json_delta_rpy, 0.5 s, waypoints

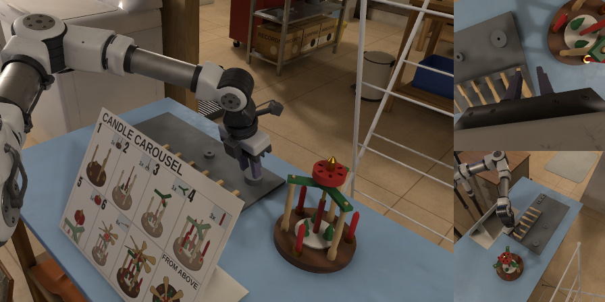R 770 -3 147, 29 -2 -96, -5 -100 0, 29. Base. Camera 199 -473 685, 60 57 -56, 71 -70 5

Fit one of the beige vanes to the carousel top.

{"arm": {"position": {"x": -13.9, "y": 40.9, "z": -57.7}, "rotation": {"roll": 0.4, "pitch": 1.4, "yaw": 3.9}}}
